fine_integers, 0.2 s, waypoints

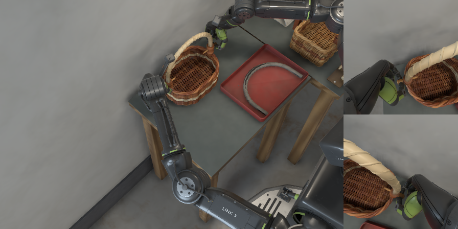R 593 -278 851, -16 33 -93, 93 -26 -26, 3, tips 19 33 107, 18 57 108, 6 45 62, -10 43 56, -22 42 51. L 642 -40 855, -26 -43 -86, -96 9 25, 2, tips 17 -34 106, 18 -57 108, 6 -45 62, -10 -43 56, -22 -42 51. Camera 144 537 2088, 30 -36 -88, -82 -57 -5
59284,-27833,85125,-22292,-16367,-915,307,1903,3332,10667,1841,5748,10769,647,4532,6242,-1024,4292,5563,-2182,4160,5095,64217,-4039,85484,18273,-18860,1737,235,1723,-3381,10649,1840,-5709,10819,641,-4524,6241,-981,-4293,5598,-2187,-4205,5053

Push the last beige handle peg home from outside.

59293,-27796,85096,-22298,-16371,-901,1372,1849,2723,10814,1733,6597,10764,647,4432,6842,-1022,4027,6030,-2086,3900,5502,64195,-4089,85439,18272,-18879,1701,1346,1726,-2772,10643,1748,-6647,10738,641,-4424,6841,-979,-4231,6016,-2139,-3994,5412
